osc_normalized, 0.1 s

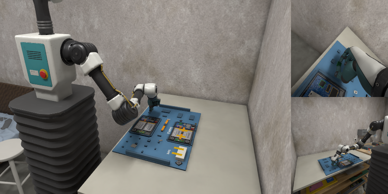R 409 -383 37, 0 0 -100, 99 11 0, 7, tips 18 31 107, 18 61 108, 7 45 63, -10 42 56, -22 42 51. Base. Camera -761 -780 682, 86 32 -40, 36 -93 0

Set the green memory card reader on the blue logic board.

[-0.038, 0.007, -0.003, 0.002, -0.002, -0.224, 1.00, 0.000, 0.000, 0.000, 0.000, 0.000, 0.000, 0.000, 0.000, 0.000, 0.000, 0.000, 0.000, 0.000, 0.000, 0.000, 0.000, 0.000, 0.000]
